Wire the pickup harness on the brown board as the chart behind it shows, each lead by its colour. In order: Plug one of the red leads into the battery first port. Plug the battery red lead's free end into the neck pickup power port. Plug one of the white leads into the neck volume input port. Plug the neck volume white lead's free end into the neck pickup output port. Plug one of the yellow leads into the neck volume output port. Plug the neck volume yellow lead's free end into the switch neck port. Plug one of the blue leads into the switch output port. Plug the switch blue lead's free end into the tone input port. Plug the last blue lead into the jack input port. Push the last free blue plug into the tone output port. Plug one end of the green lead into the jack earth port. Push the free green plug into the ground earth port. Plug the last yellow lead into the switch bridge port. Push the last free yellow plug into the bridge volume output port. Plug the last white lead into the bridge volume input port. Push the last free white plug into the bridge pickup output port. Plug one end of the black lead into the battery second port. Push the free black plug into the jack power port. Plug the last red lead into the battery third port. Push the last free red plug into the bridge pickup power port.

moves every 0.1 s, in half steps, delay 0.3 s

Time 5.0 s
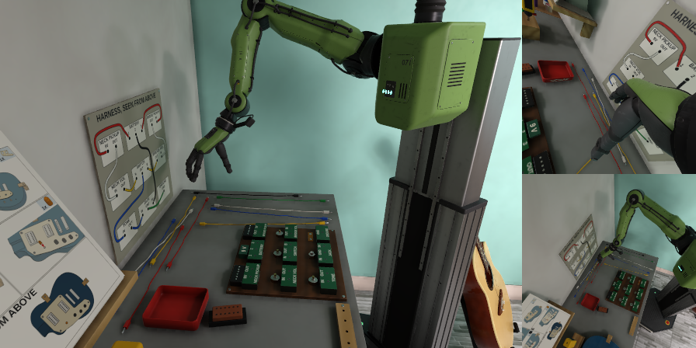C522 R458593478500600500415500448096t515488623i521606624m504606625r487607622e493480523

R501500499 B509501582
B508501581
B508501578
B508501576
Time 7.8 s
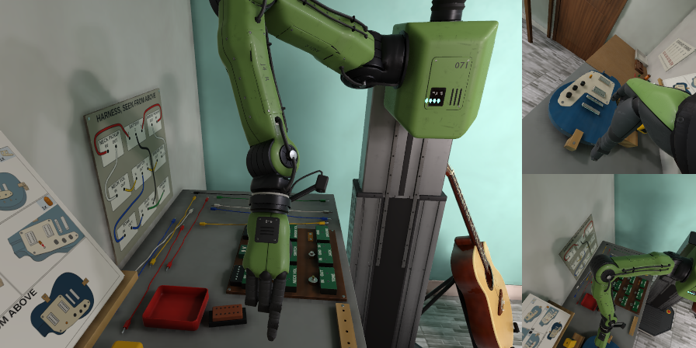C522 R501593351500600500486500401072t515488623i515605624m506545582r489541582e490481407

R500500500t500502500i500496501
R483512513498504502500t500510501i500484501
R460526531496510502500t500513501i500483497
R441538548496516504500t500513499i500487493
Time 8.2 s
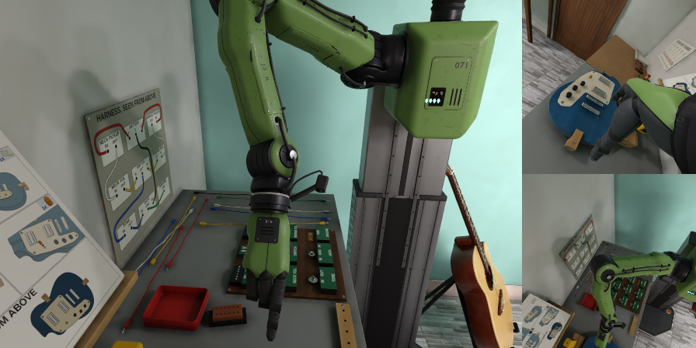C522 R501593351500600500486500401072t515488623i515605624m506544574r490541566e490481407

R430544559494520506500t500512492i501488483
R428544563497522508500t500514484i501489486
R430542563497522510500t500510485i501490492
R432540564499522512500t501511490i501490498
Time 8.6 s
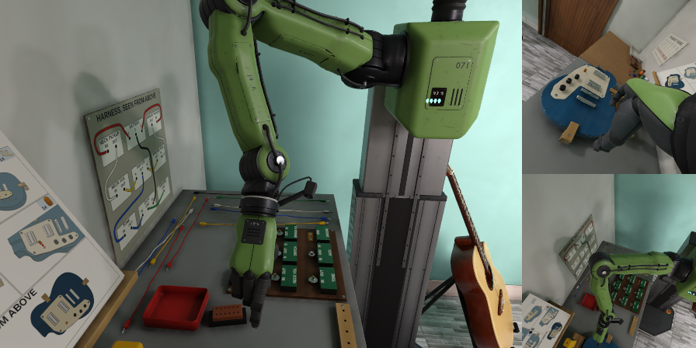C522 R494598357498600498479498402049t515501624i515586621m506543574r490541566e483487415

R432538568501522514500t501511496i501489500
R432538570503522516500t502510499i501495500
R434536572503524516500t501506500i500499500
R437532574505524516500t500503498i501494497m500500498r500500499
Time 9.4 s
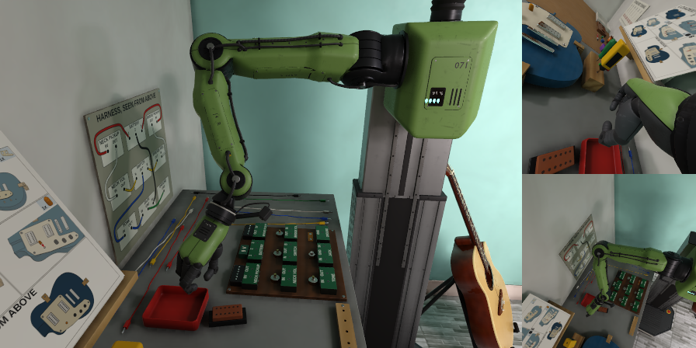C522 R462615388479598502448490415013t517527606i517566607m506543574r490541566e470511450

R445524584511526517500t500499500i500499500m500500499
R449522585511528517500t500500501i500501500m500500501r500500501
R451522587513528515500t500499501m500500501r500500501
R454520589515526515500t500501500
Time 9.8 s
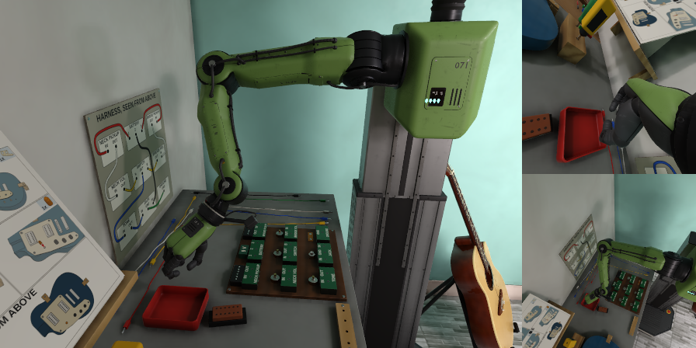C522 R447622408467593515433488427007t518530606i518561606m506543573r490540565e472523467

R458518589517528515500
R462518589519528515500
R464516591519528515500
R466512588519528513500
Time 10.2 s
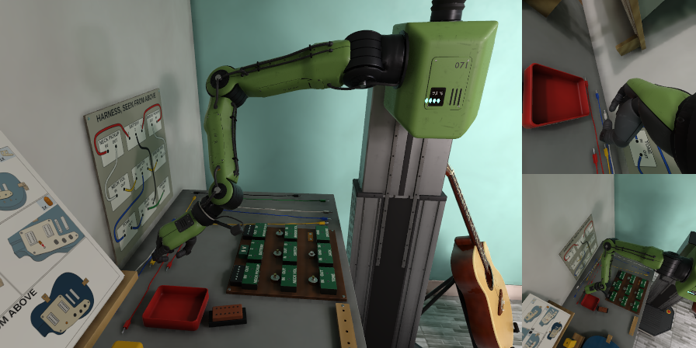C522 R437626426462588529422486439009t518529607i518564607m506543574r490540566e475530475

R470512588521528513500
R476510588521528511500
R480508587521528511500
R482506587521528509500
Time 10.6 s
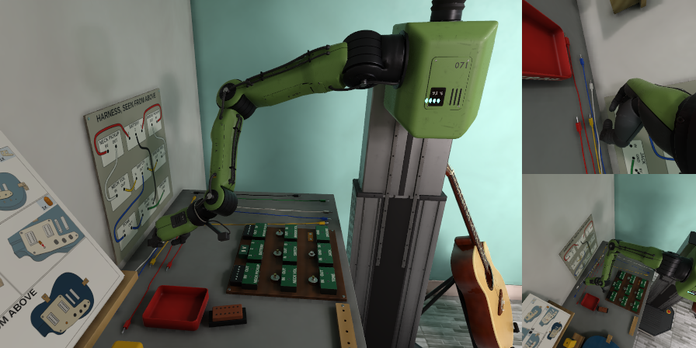C522 R429630447462578549412485455009t518530606i518564607m506543574r490540566e481539482

R486504587523528509500
R490502587522528507500
R495500584522528507500
R499498582522528505500
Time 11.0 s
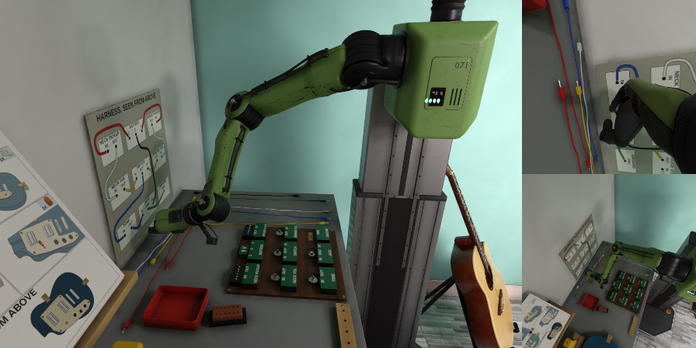C522 R425632467469566568405484473009t518530606i518564607m506543574r490540566e486548485

R501496580520526505500
R502496570518522503500
R506496556516520501500
R506496534510512501500
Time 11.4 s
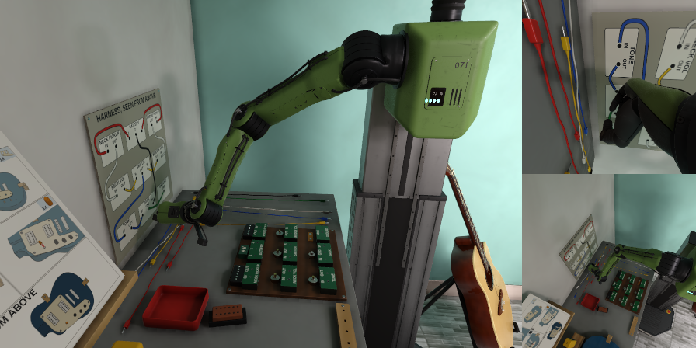C522 R424632487483552584402483491009t518530606i518564607m506543574r490540566e489554485

R503496512
hold
R500500500500500500500
hold
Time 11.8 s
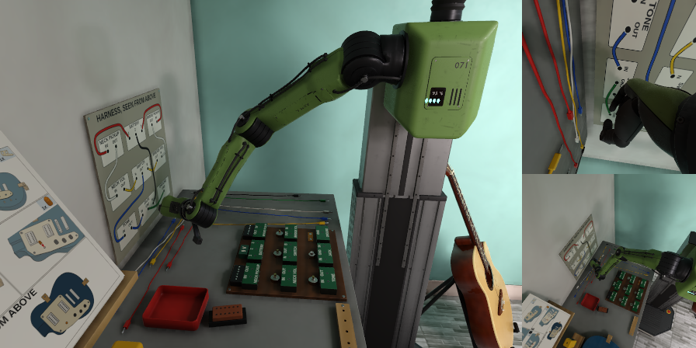C522 R425631499495542591402482503009t518530606i518564607m506543574r490540566e492558484

Rt500501500i500499500
R500514502496500498500t500502499
R500532506490500497500t500501500
R503546510486502495500t500503499i500498499
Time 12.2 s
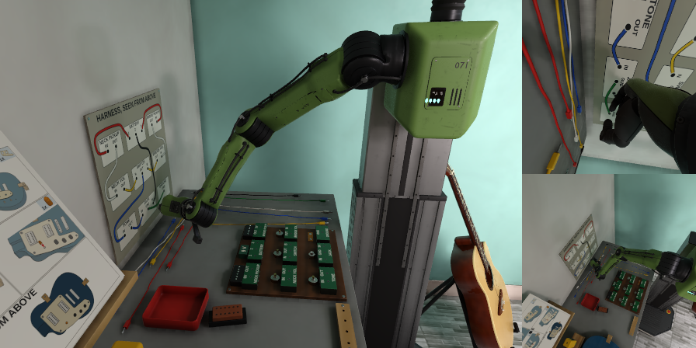C522 R425631500495542591402482503009t518530606i518564607m506543574r490540566e492558484

R503552508484502493500t501506498i501494498m500500497r500500497
R504550506484500495500t500500501i500500501m500500499r500500499
R504548504484500495500t500498501m500500501r500500501
R502538502486498497500
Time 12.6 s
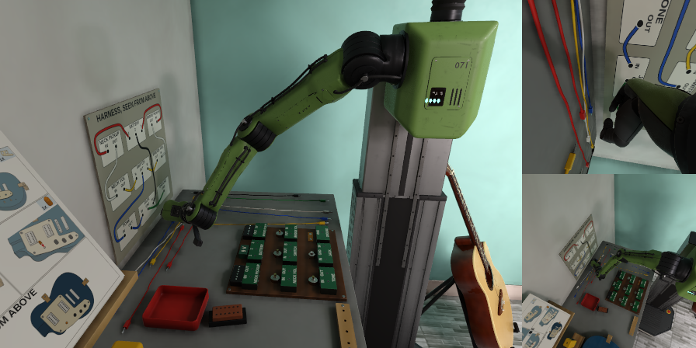C522 R425639501498549587401485506006t518532606i518562607m506543574r490540566e493561483

R502528500488498499500
R500520500490500501500
R500514500492500501500
R502510500
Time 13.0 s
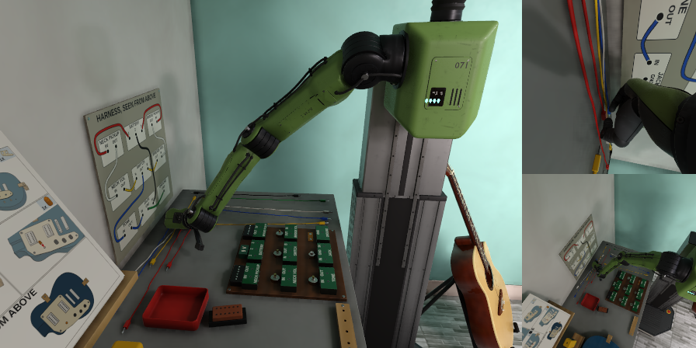C522 R426649502499559581401489507006t518532606i518563608m506543574r490540566e496566480

Rt502499501
Ri500499499
Rt503498501i500498499
hold
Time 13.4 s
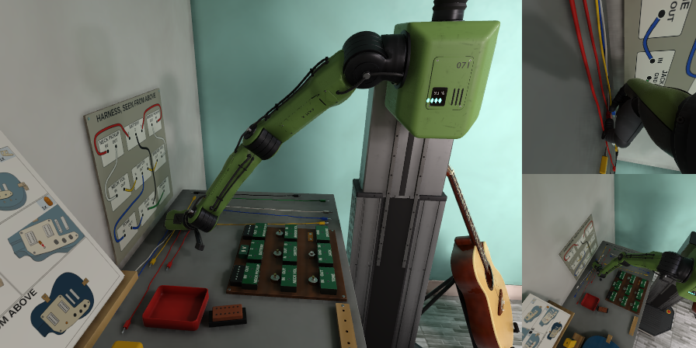C522 R426650501499562578401489508007t515532605i518564608m506543574r490540566e496567479

Rt504498502
R502502500t504500502i500497499
R502502500502500498500t503503502i501495500
Rt502504501
Ri501495500
Ri500500499
Rt502502500i500500499
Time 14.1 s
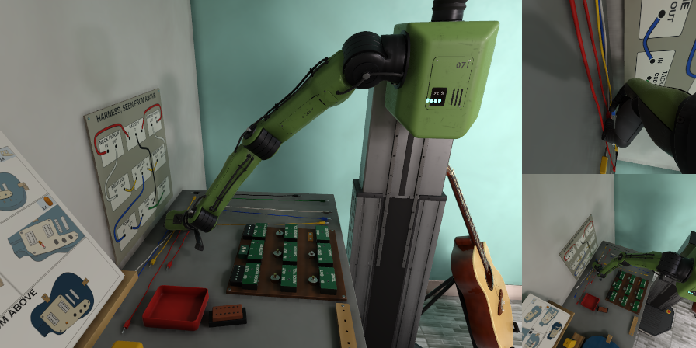C522 R426650501499562579401489508006t515532606i518563608m506543574r490540566e496567479

Rt502498500i500498499
R502502502t502499499i501495498m500500499r500500499
Rt502502498i501492497m500500497r500500497
Rm500500497
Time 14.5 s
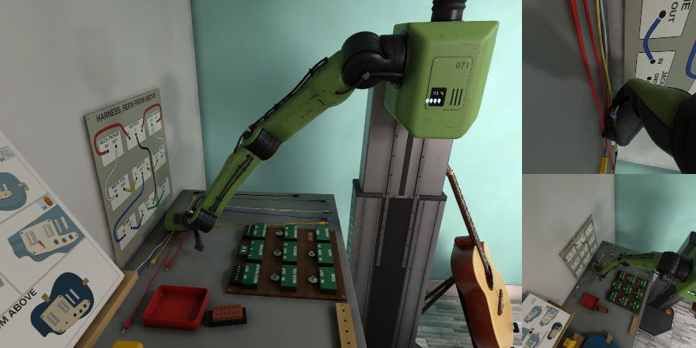C522 R426650501499562579401489508003t516535606i518563608m506543574r490540566e496567479

Rm500500497r500500497
Rt501502500m500500497r500500497
Rm500500497r500500497
Ri501495499m500500497r500500497
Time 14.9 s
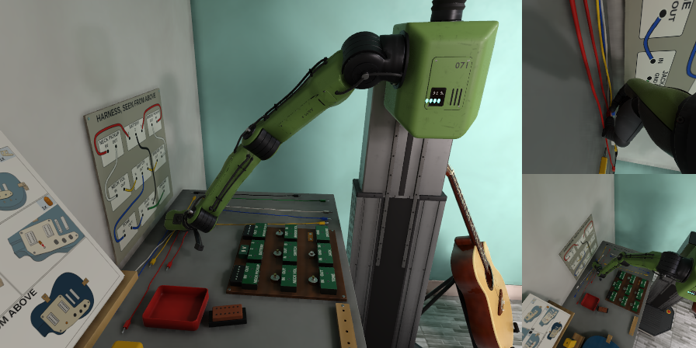C522 R426650502499561579401489508001t517536604i518560607m506543571r490540564e496567479

Rt501502500m500500497r500500497
R502500500t501502499m500500497
R504498500502500500500i501495498m500500497r500501498
R504490500506500500500t501503499i501495498m500501498
